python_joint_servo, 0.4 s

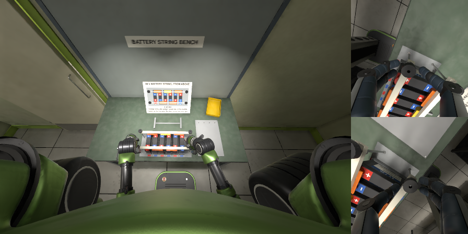R joints -20 -28 124 14 -58 158, 321 -106 1011, 0 0 -100, -78 -63 0, 40, tips 0 -29 145, 12 28 147, -12 28 147. L joints 8 -31 125 -9 -55 -167, 329 272 1011, 0 0 -100, 94 33 0, 42, tips 0 28 145, 12 -28 146, -12 -33 146. Torso joints 845. Base. Head 0 60. Camera 96 2 1834, 50 0 -87, 0 -100 0
right.servo_j([-0.356, -0.495, 2.162, 0.243, -1.009, 2.759])
right.gripper.move(0.040)
right.move_thumb(0.000, -0.029, 0.145)
right.move_index(0.012, 0.028, 0.147)
right.move_middle(-0.012, 0.028, 0.147)
left.servo_j([0.143, -0.540, 2.186, -0.152, -0.959, -2.910])
left.gripper.move(0.042)
left.move_thumb(0.000, 0.028, 0.145)
left.move_index(0.012, -0.028, 0.146)
left.move_middle(-0.012, -0.033, 0.146)
torso.move(0.845)
base.move(0.000, 0.000, 0.000)
head.move(-0.001, 1.048)

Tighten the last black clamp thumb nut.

right.servo_j([-0.307, -0.426, 2.229, 0.325, -1.182, 2.636])
right.move_index(0.012, 0.027, 0.146)
left.servo_j([0.093, -0.458, 2.253, -0.277, -1.149, -2.720])
left.gripper.move(0.041)
left.move_thumb(0.000, 0.029, 0.145)
left.move_middle(-0.012, -0.028, 0.146)
base.move(0.000, 0.000, -0.001)
head.move(-0.002, 1.046)
